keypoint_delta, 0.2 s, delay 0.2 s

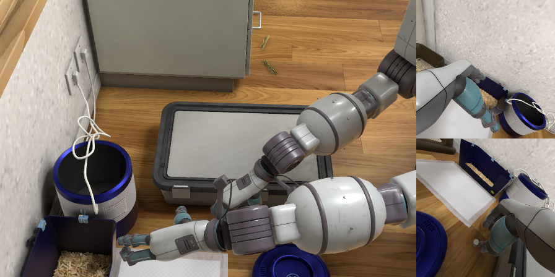R 74 1303 942, 0 100 0, -98 0 -20, 42, tips 21 26 153, 30 89 155, 6 89 154. L -122 1029 722, -42 62 67, 82 -5 56, 119, tips 21 14 152, 30 -130 154, 6 -130 154. Camera 1396, 0 72 69, 100 1 0

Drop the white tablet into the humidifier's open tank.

R500508500496501500505501501t500500500i500500500m500500500 L500508500500501500500499500t500500500i500500500m500500500
